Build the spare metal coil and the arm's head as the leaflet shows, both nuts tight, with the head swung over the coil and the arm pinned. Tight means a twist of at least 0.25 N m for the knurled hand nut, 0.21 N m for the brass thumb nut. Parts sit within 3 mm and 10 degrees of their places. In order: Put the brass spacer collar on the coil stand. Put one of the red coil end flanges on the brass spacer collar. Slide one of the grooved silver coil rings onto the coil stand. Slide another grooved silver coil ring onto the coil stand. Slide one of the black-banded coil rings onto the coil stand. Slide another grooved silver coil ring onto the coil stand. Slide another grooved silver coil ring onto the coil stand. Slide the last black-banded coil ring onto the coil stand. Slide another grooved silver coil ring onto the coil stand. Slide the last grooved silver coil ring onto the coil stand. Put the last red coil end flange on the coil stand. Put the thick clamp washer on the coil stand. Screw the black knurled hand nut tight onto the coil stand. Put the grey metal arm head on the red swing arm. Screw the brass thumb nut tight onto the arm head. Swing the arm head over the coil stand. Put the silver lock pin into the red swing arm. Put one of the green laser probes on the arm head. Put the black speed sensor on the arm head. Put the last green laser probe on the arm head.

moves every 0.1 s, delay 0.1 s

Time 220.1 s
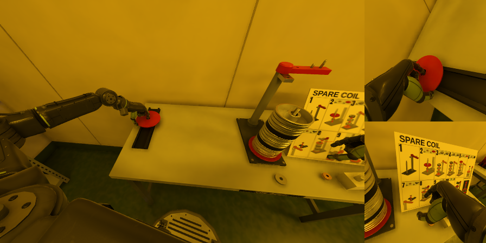C545 R635595308479591535571490569029t515516624i515577626m506543574r490541566l478540559e630552196 L446620367499600500434499425032t515486624i516421626m507455563r490458556l478458551e381559292 E517545

L507499478500470500500
L508498479501469500500
L509498479501467500500e505501508
L509498480501466500500e508503514
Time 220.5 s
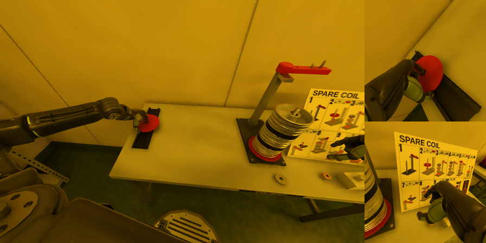C545 R635595308479591535571490569029t515516624i515577626m506543574r490541566l478540559e630552197 L450620357500600500475500403032t515486624i516421626m507455563r490458556l478458551e381559291 E517545

L509497482501467500500e515507521
L509498483500468500500e517510524
L509499485500470500500e523511527
L508499487500471501500e523511527
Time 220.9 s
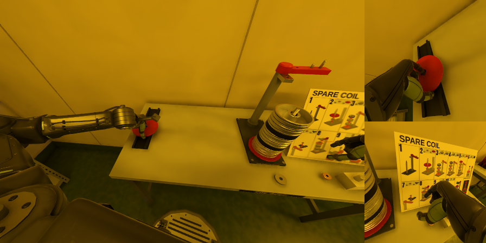C545 R635595308479591535571490569029t515516624i515577626m506543574r490541566l478540559e630552197 L453620348501600500524500403032t515486624i516421626m507455563r490458556l478458551e388563301 E517545

L507499488499473501500e526510526
L506499489499475501500
L505499491500477501500
L504499493500480500500e519506515
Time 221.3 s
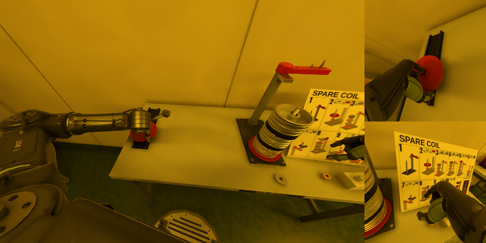C546 R635595308479591535571490569029t515516624i515577626m506543574r490541566l478540559e630552196 L456620343500600500559500419032t515486624i516421626m507455563r490458556l478458551e397567310 E517545

L503499494499483500500e517501513
L502501496499488501500e512495511
L501504498t503474495r500499500e506496506
L499505499e502497502
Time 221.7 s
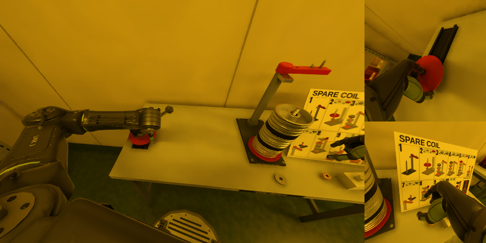C546 R635595308479591535571490569029t515516624i515577626m506543574r490541566l478540559e630552196 L458620341500600500575500434032t515486624i516421626m507455563r490458556l478458551e402567314 E517545

L499504500e501497501
L499503500e501497501
L499503500
hold
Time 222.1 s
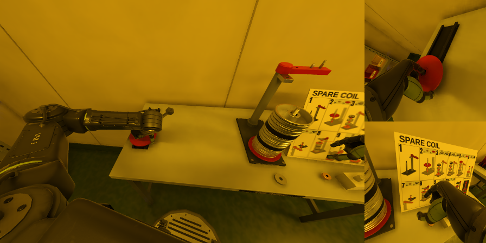C546 R635595308479591535571490569029t515516624i515577626m506543574r490541566l478540559e630552196 L458623341500600499575500434032t516486625i516421626m507455563r490457556l478458551e402566314 E517545

hold
R498497499 Lt502475495i502525494
R489489497500499500500 L499500499t501488498i501512498
R478480494499497500500 Lt500501500i500499500
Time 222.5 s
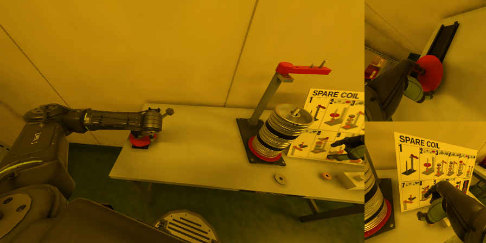C546 R633593307479591535571490570029t515516624i515577626m506543574r490541566l478540559e630552196 L457623341500600500575500434033t516486624i516421625m507455563r490457556l478458551e402566314 E517545

R468471491499496500500 Lt500502500i500498500
R462465490499495500500 L499497500t500504500i500496500e501496501
R459464490499495501500 L499488500501501500500t500507500i500494500m500501503r500501502l500501501e499490501
R457465492499495501500 L497480501501503499500t499506500m500501507r500503504l500501503
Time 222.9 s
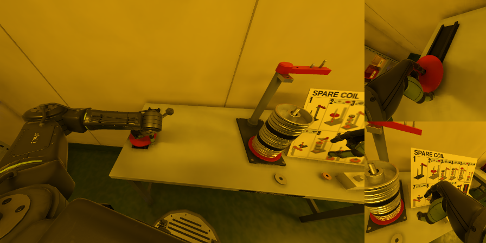C545 R618579303477592532566491574029t515516624i515577626m506543574r490541566l478540559e629551195 L458621341500600500575500434039t516491624i516417625m507455563r490457557l478459551e402564315 E517545

R456467494499495501500 L491480502502508497500t499503500i500497500m500502507r500502506l501503504
R454469496499495501500 L487485504503514496500t499499500i499500500m500501507r500501504l501501506
R451471499499495500500 L484488505504517496500m499500505r500500502l500500504
R450474502499495500500 L483490505504517495500r500500502l500500503
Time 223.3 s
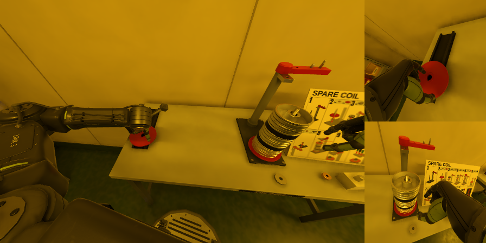C545 R598566301474592530561492579029t515516624i515577626m506543574r490541566l478540559e632553206 L453614343505600504561500421042t515493624i515414625m507457572r490460562l479461557e392559306 E517545

R449479505499494501500e505501558 L483491506504517494500r500500502l500500502
R448483508499494501500 L483491506503517494500r500500502
R447487511499495501500 L483492506503517494500m500500501r500500502l500500501
R447491513499495500500e486489567 L483493506502518494500r500500502
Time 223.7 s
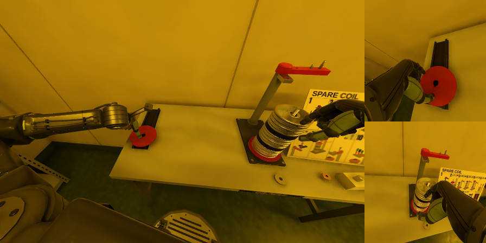C545 R575559304471592527555493583029t515516624i515577626m506543574r490541566l478540559e632553233 L446611346515599506539500408042t515492625i515414625m506457574r490460564l478461559e379556288 E517545

R448495515499495500500e481485561 L483493506501518493500
R448499516499495501500 L483493506502517493500
R449503517499495501500 L483494506501517493500
R450507518499495500500e471485545 L482495506500518493500
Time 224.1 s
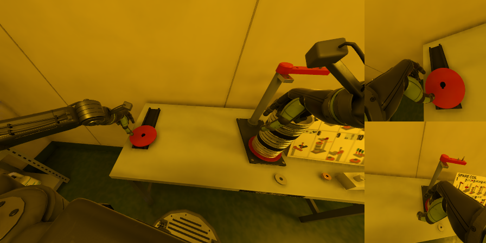C545 R552558311469592523548495587029t515516624i515577626m506543574r490541566l478540559e622547259 L439608348526597502513499401042t515492625i515414625m506457574r490460566l478461559e373553272 E517545

R451510520499496500500e471484539 L483496507500518493500
R452513520500496501500 L484498506501517493500
R454516520500495501500 L487507505500516494500
R455519520500495501500 L491517504500514495500
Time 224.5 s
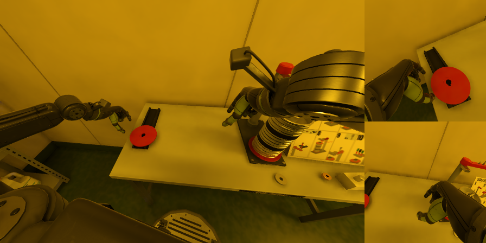C546 R530564320468593519542496591029t515516624i515577626m506543574r490541566l478540559e608544276 L432608351535594495487499401042t515492625i515414625m506457574r490460566l478461559e372552266 E517545

R456521520500495501500 L498521502500508497500
R456524519499495501500 L501520500500503499500
R457526519500495501500e465511522 L502512498
R458527518500496501500e466512519
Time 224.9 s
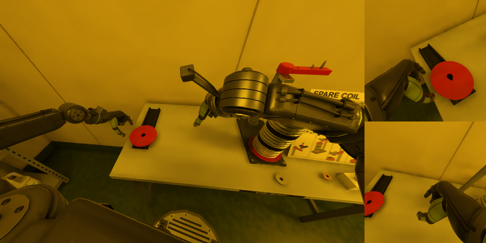C546 R512573328466593515536498593029t515516624i515577626m506543574r490541566l478540559e596547285 L432616351537593492479499402042t515492625i515414625m506457574r490460566l478461559e372552268 E517545

R460528517500496501500e467513516
R460531516500495500500
R461532516500495500500
R461533515499495501500 L501498500
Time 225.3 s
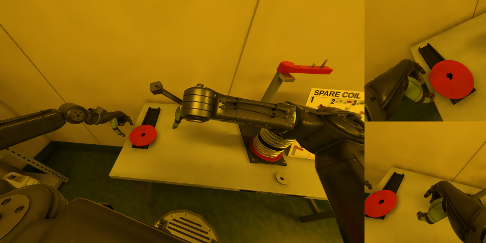C546 R491587336465593512529498596029t515516624i515577626m506543574r490541566l478540559e577554294 L432615351537593492480500402042t515492625i515414625m506457574r490460566l478461559e372552268 E517545

R462535513499495501500
R463537512500496501500
R468538510500496501500
R474539508500497501500
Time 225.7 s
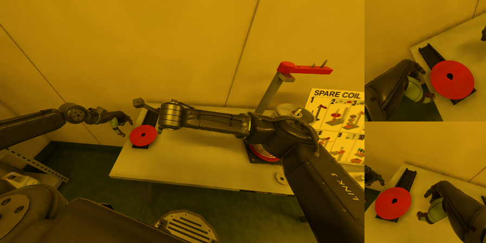C546 R476602341464593508523500597029t515516624i515577626m506543574r490541566l478540559e566561296 L432615351537593492480500402042t515492625i515414625m506457574r490460566l478461559e372552268 E517545

R484533505
R493524502
R499512500
R501503499
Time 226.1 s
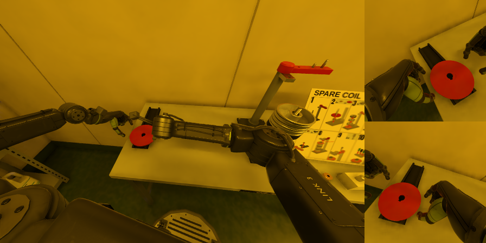C546 R470615343463593508521500598029t515516624i515577626m506543574r490541566l478540559e558570296 L432615351537593492480500402042t515492625i515414625m506457574r490460566l478461559e373552268 E517545

R502500499500499500500
hold
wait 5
R501498500 L502499499
hold
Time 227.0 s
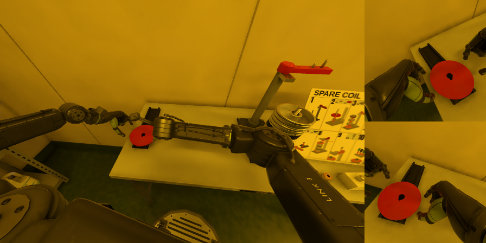C546 R470615343463593507520500598029t515516624i515577626m506543574r490541566l478540559e558571296 L432615351537593492480500402042t515492625i515414625m506457574r490460566l478461559e372552268 E517545

hold
hold
R501506501 L502506499t500496500i500505500
R501512502 L503513499
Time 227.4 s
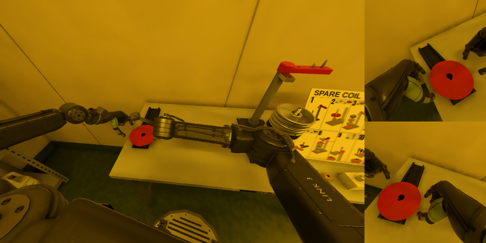C546 R470616344463593507520500598029t515516624i515577626m506543574r490541566l478540559e558571296 L432617351537593492479500402041t515492625i515415625m506457574r490460566l478461559e373552269 E517545

R500514502 L503515499
R499512502 L503512499t500496500i500505500
R499510501e495512496 L503510499
R499507500e495514495 L503508499501500501500t500497500i500503500
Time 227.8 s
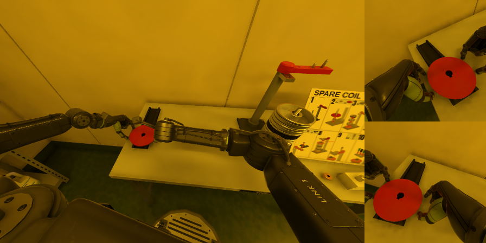C546 R470622345464593507520500598029t515516624i515577626m506543574r490541566l478540559e557576294 L433623351537593492479500402032t515487625i515422626m506457574r490460566l478461559e373553271 E517545

L503504499t500501500
R500501499 L502501498500500500500t500494499i501508499m500500499r500500499
Lt501487498i502514498m501500497r500500497l501500498
Lt501482497i502517497
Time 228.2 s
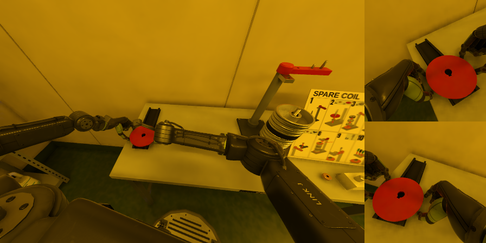C546 R469624345463593507520500598029t515516624i515577626m506543574r490541566l478540559e556578294 L434625351537593492479500402023t515481624i516429625m506457573r490460565l478461559e373553272 E517545

Lt499502501i499494501m500500501r500500501l500500501
R498498500 L504497499l500500502
R496498500 L505497499t499511502i498487502
L504498499
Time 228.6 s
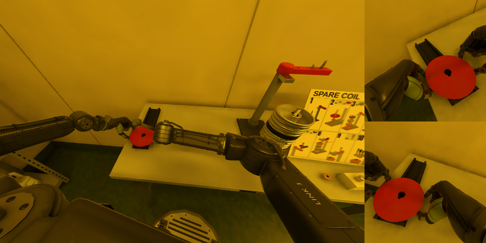C546 R468624345464593507520500598029t515516624i515577626m506543574r490541566l478540559e555578294 L435625351537593492479500402026t514482625i515424626m506457574r490460565l479461559e373553272 E517545

Lt501503500
hold
hold
R499499499 L502498499
R497499500 L504497498
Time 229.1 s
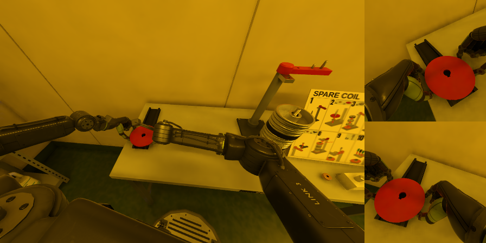C546 R468624345463593507520500598029t515516624i515577626m506543574r490541566l478540559e555578294 L435625351537593492479500402030t515485625i515423626m506457574r490460566l479461559e373553272 E517545

R496499500 L505497498t501499500
R496498499 L506497498
R497498499 L506497498t502498499
Lt503498499i501501499
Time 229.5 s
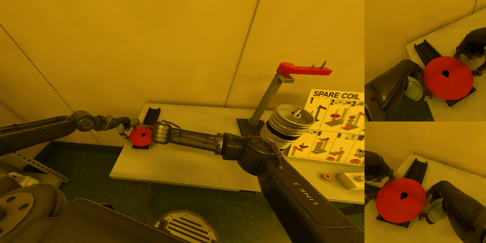C546 R467624345464593507520500598030t513516624i514578626m506543574r490541566l478540559e554578293 L436624350537593492480500402031t513485625i514422626m506457574r490460566l479461559e373553272 E517545

R498498499501500501500t504501500
Rt505501500 Lt504498500i502502499
L503498498t503497500i501503500
R498492498t506502500i502499499 L503492498t503492500i502508500m500500499r500500499l500500499
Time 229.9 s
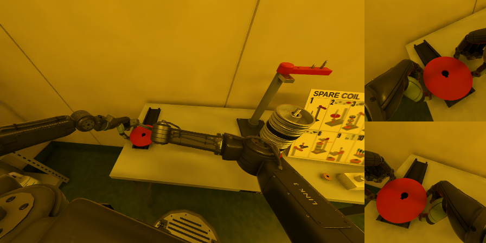C546 R467624345464593508520500598030t512515624i514578626m506543574r490541566l478540559e554578293 L436624350537593492480500402031t513485624i514421625m506457574r490460566l479461559e373553272 E517545

R498484499i502498499 L504484498t503486499i502514499m500500497r500500497l501500497
R501478499t506502500 L507479498t503485498i502515498
R506475498t504503500 L510477497t503491499i501510499m500500497r500500497
R517474496500499500500t502508500i500493500m500500499r500500498l501500499 L522474495500499500500t503497500i501503500m500500497r500500497l501500498
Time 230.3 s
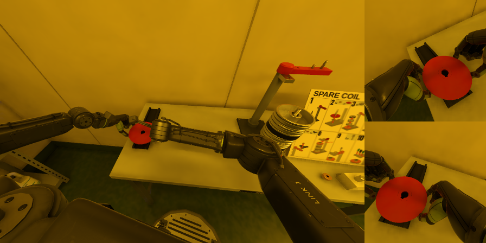C546 R468618345463593508520500598031t514515624i515578625m506543574r490541566l478540559e556575294 L437618350537593493480500402017t513475623i515430624m506457571r490460563l479461557e373552270 E517545

R529472495500498500500t502513499i501489499m500500497r500500497l501500497e529486502 L534472493t502499501i500502501m500500497l500500498
R538472494t502513498i501488499e538479501 L543472491500499500500t502504501i500498501m500500497r500500497l500500498
R541473494500498501500t502508499i501492499m500500497r500500497e541479498 L545474491500498500500t501500500i500501500m500499498r500499498l500499499
R542474493500497500500t502501500i501499500m500500497r500500497l501500498e541484494 L546474491500498500500t502500500m500499500r499499500
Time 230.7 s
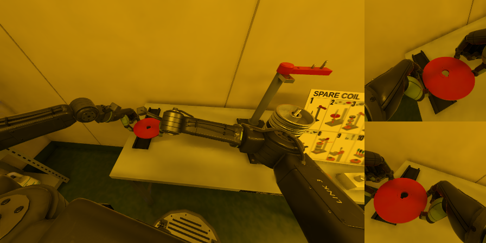C546 R481607343463593507519500598017t514524623i515570624m507543571r490540564l479540557e572568294 L451606348537593493482500402018t514476624i515429625m506457567r490460560l479461555e375553276 E517545

R543474493t501497501i500502501m500500497l500500498e541488490 L546474491t502499500i501501500m500500502r499499501l500499501
R543474493500498500500t501496501i500503501m500500497r500500497l500500498e539486488 L546475491501499500500t502500500r500500502l500500502
R543475493500497500500i500503500r500501498l500501499 L547476491501498500500m500500503r500500503
R543476493t502497500m500501500r500501500l500500501 L547476491500498500500t501501501i500499500l500501502
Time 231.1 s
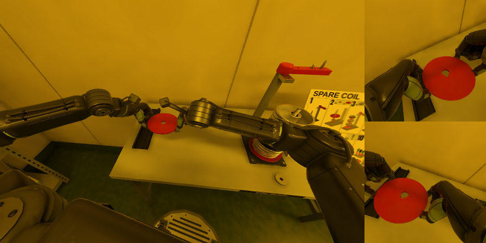C546 R498598341463593507516499599021t513522624i515572625m507543568r490540561l479540555e585564290 L468598345537593494484500401019t514477624i515429625m506457569r490459561l479460555e379554286 E517545

R544476493499498500500i500502500m500500502r500500502 L547475491500498500500m500500502r500500502
R544476493499497500500t502498500m500500503l500499502 L547476490500498500500m500500502
R544476493m500500503r500500502l500500502e534488476 L547476490i500501500r500500501l501500501e539489542
R544476492500498500500i500501500r500500502e532488473 L546476490500498500500e542485537
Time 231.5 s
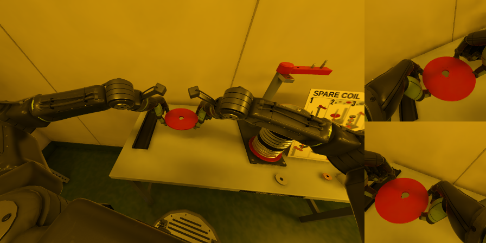C546 R519587338463593505513500599026t513518624i515575625m507544570r490541562l478539556e605558279 L490587341537593495488500401021t513478625i515428625m506457571r490459563l478461557e396553309 E517545

R544477492500498500500m500500502l501500502e529490473 L546477490501498500500m500500501r500500501
R544477493500498500500e528491471 L547477491501498500500
R544477493500498500500r500500501 L547477491500498500500i500501500
R545478493500498500500t502500500m500500501 L547477490500498500500l500500501
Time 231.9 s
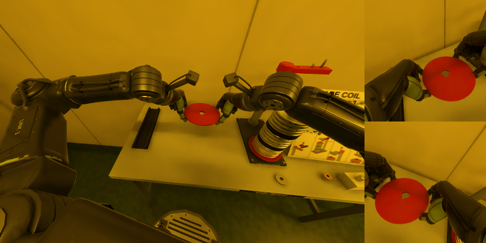C546 R539578336463593504510500599027t513518624i515576625m507544572r491541564l479539558e617555266 L509577337537593496490500400021t513478625i515428625m506457572r490459564l479461558e416546323 E517545

R545478493500498500500 L547478490
R544477493500498500500 L547478490501498500500
R544478493500498500500 L546479490
R544479493500498500500 L546480490500498500500e552480502
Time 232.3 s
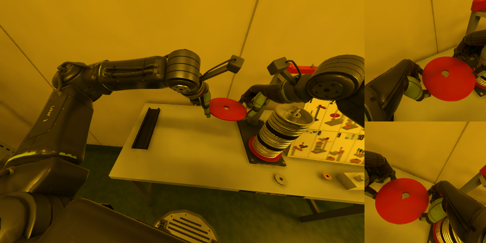C546 R558569333462593503507500600028t512517624i514576625m507544573r491541564l479539558e625553253 L529569334537593498493500400021t513478625i515428625m506457572r490459564l479461559e439539328 E517545

R544480493500498500500 L547480490500498499500
R544480493500498500500 L547480490500498499500
R545480493501498500500e507494480 L547480490500498500500
R545481493501498500500 L546482490501498500500
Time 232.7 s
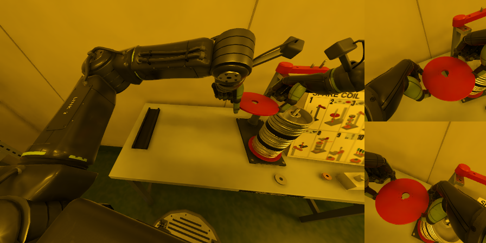C546 R578561330462593501504500600028t512517624i514576625m507544573r491541564l479539558e628551244 L549561330537593498496499400021t513478625i514427625m506457572r490459564l479461559e461531326 E517545

R544482493500498499500 L546483490501498499500
R544485493500498499500 L546486491500498499500e547485479
R544487494500498500500 L546489491e542477473
R537496494500498500500 L539496491501499499500e534479474
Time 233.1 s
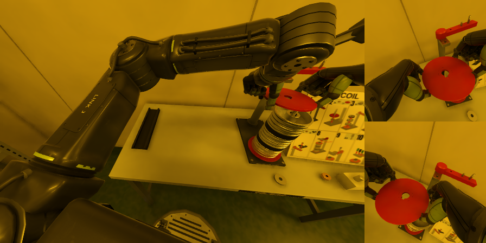C546 R596555328462593501501500600028t512517624i514576625m507544573r491541564l479539558e629551240 L567555327537593499499500400021t513478625i514427625m506457572r490459564l479461559e476527321 E517545

R527505495 L528505493501499499500e526491482
R514512497 L516512496
R504514499 L506514499500499499500
R499509500 L500510500
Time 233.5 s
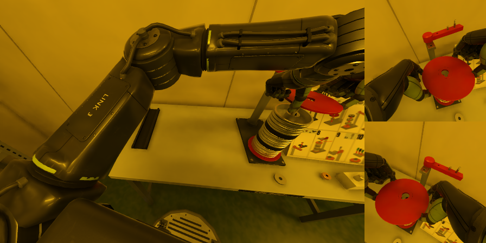C545 R609557326462592500500500600028t512517624i514576625m507544573r491541564l479539558e630552237 L580557325537593500500500400021t513478625i514427625m506457572r490459564l479461559e486522313 E517545

L499503499
hold
hold
hold
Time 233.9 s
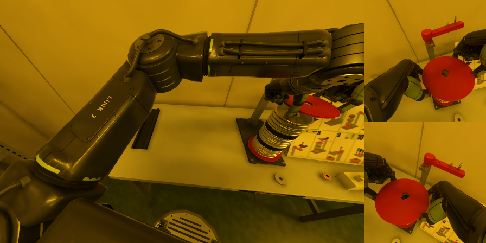C546 R610560326462592500500500600028t512517624i514576625m507544573r491541564l479539558e630553236 L581560325538593500501500400021t513478625i514427625m506457572r490459564l479461559e487523313 E517545

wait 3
R497498499
hold
hold
R496501502501497499500 L498501499501498500500
R495503504503494499500 L497504500503495500500
R495505505503494500500 L497506501503494500500
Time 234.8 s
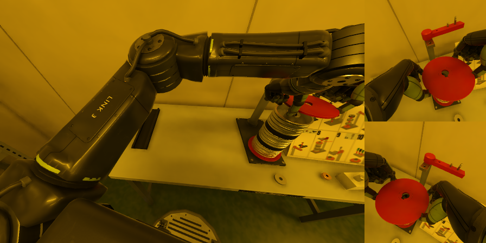C546 R610561327463593500496499600028t512517624i514576625m507544573r491541564l479539558e630553237 L581561325538593502503501400021t513478625i514427625m506457572r490459564l479461559e488523313 E517545

R495505505503495500500 L497506500503495500500
R495505505504496500500 L497506500504496500500
R495505504503496500500 L496506500504496500500
R495507502502497500500 L497507500502497500500
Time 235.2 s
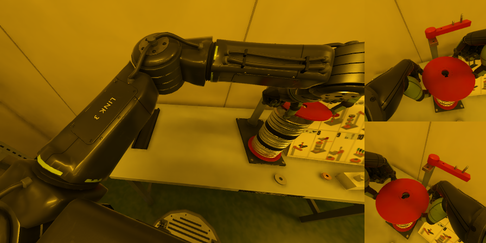C546 R609564329462593502489494599028t512517624i514577625m507544573r491541564l479539558e630555238 L580564326537592510510506401021t513478625i515427625m506457572r490459564l479461559e489524312 E517545

R496508501 L498509500
R497509500 L499510500
R497509500 L499510500
R497509499 L498509500
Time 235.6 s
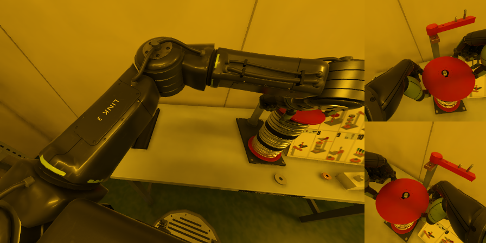C546 R609568330462593502488493599028t512517624i514577625m507544573r491541564l479539558e630557237 L580568326537592511512507401021t513478625i515427625m506457572r490459564l479461559e490526313 E517545

R497508499e501501495 L498507499
L499504499
R497499499
Rt503505500i501495500
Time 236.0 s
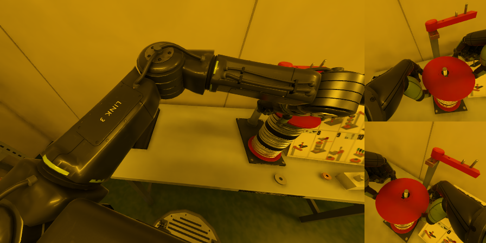C546 R609571330462593502488493599028t512517624i514577625m507544573r491541564l479539558e630557236 L580571326537592511512507401021t513478625i515427625m506457572r490459564l479461559e490527314 E517545

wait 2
R497499499
L498499500
R499499499 L496499500
R502499500 L494499500
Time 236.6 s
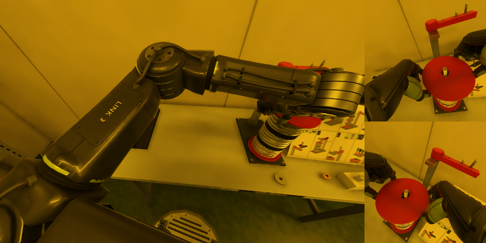C546 R609571330462593502488493599025t513519624i515574625m507544573r491541564l479539558e630557236 L579571326537592511512507401021t513478625i515427625m506457572r490459564l479461559e490527314 E517545

R505499501 L491499499e496496501
R506498501t501497500i500504500 L490499499t501504500i500496500
R506496500t500495500m500500502r499500502l500500502 L491497499t501506500i500495500m500500502r500500502l500500501
R504494500 L493494499500499500500i500495500
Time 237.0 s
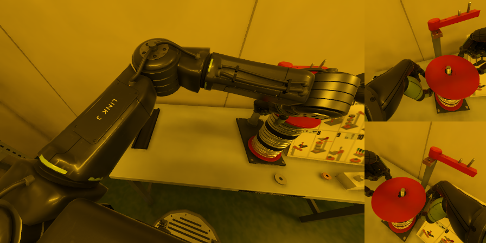C546 R612571331462593502487493599026t515519624i515575625m507544573r490541565l479539558e630557237 L576571325537592511512507401025t515481625i515425625m506457573r490459565l479461559e487526315 E517545

R502489500 L496489499
R500484499 L498485499
R499484499 L498484499
R498486499 L498486499
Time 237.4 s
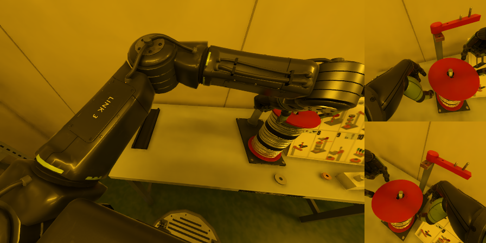C546 R613566331462593502488493599029t515517624i515577625m507544574r490541566l479539560e630555238 L575566325537592512513507401029t515484625i515423625m506457574r490459566l479461560e486524314 E517545

R498492499 L499492499
hold
L499499499
hold
hold
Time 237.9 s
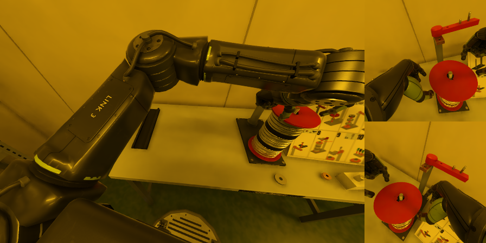C546 R612564331462593502487493599029t515517624i515577625m507544574r490541566l479539560e630555239 L575564325537592512513507401029t515484625i515423625m506457574r490459566l479461560e486523314 E517545

hold
hold
R497498500 L497499500
hold
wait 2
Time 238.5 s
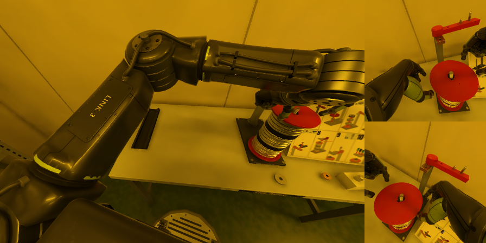C546 R612564331462593502487493599029t515517624i515577625m507544574r490541566l479539560e630555239 L575564326537592512513507401029t515484625i515423625m506457574r490459566l479461560e486523314 E517545

hold
Rt500497501i500504501
Rt500489502i499513502
Rt500480501i500519501 L498498499
Rt500476498i500523497
Rt501482497
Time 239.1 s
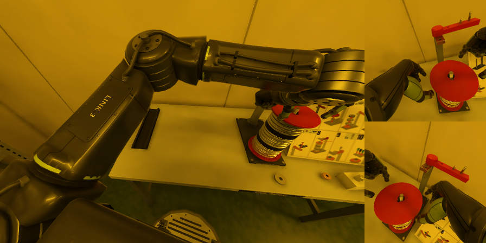C546 R612564331462593502487493599057t515498625i515596626m507544574r490541566l479539560e630555239 L575564325537592512513507401029t515484625i515423625m506457574r490459566l479461560e486523314 E517545

Rt500490498
Ri500503499
Rt500499500
hold
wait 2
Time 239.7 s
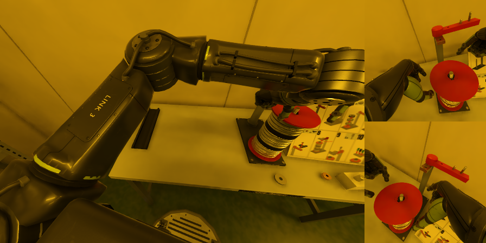C546 R612564331462593502487493599072t515488623i515605623m507544574r490541566l479539560e630555239 L575564325537592512513507401029t515484625i515423625m506457574r490459566l479461560e486523314 E517545

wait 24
R498497490500496498500t500511501i500483500 L499490499
R499495479500491497500i500482497 L499479499
R502493470501487496500t500513501i500484493 L498468498
R504492465501485496500t500509497i501488484 L498462499e499477487
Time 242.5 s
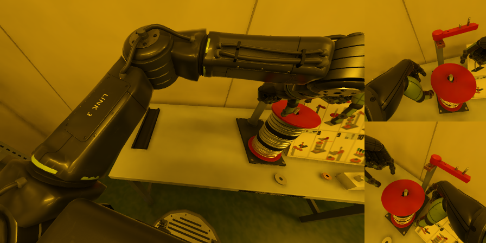C546 R613563323466594498476493597051t515499624i515587621m507544574r490541566l479539560e631555235 L575556325537592512513507401029t515484625i515423625m506457574r490459566l479461560e486520312 E517545

R506493463500483495500t500511491i500495493 L499461499e498471483
R507497463500483495500t501513483i501496493 L499464499e500478485
R506503465501483496500t501511492i500499501l500500499 L498472499
R504510466501483496500t500507502i502490495m500500498r500500498l500500498 L498482500
